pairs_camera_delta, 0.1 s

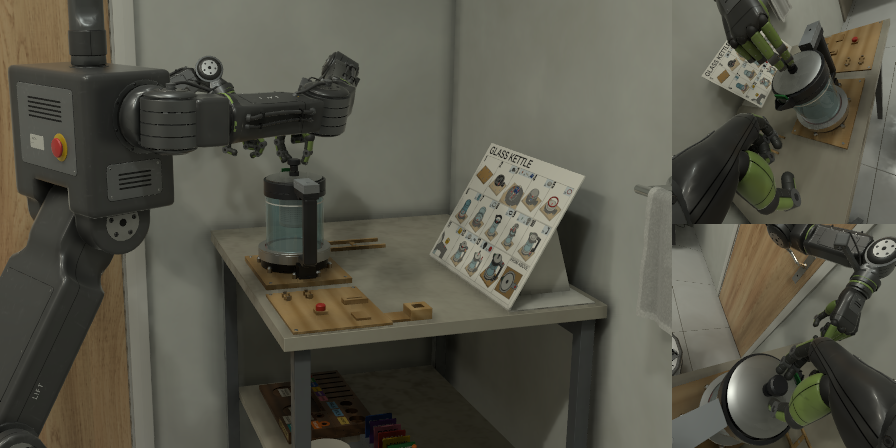R -89 -146 2138, -2 97 24, -82 -15 55, 33, tips 15 23 124, 24 71 125, 7 71 125, -10 40 65, -21 39 59. L -218 -154 2295, -2 97 25, -91 -12 40, 20, tips 17 -23 106, 17 -72 107, 6 -44 74, -10 -40 66, -21 -39 60. Base. Camera 623, 0 -97 -24

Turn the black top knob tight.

R: position x=+1 y=+1 z=+2 rotation rx=+0.4 ry=-14.0 rz=-4.0 grip=-6 thumb thumb_x=+0 thumb_y=+2 thumb_z=+0 index index_x=+0 index_y=-2 index_z=+0 middle middle_x=+0 middle_y=-2 middle_z=+0 ring ring_x=+0 ring_y=+0 ring_z=+1 little little_x=+0 little_y=+0 little_z=+0 | L: position x=+0 y=+0 z=+0 grip=+1 thumb thumb_x=+0 thumb_y=+0 thumb_z=+0 index index_x=+0 index_y=+0 index_z=+1 middle middle_x=+0 middle_y=+0 middle_z=+0 ring ring_x=+0 ring_y=+0 ring_z=+0 little little_x=+0 little_y=+0 little_z=+0 | base forward=+0 left=+0 turn_left=+0.0
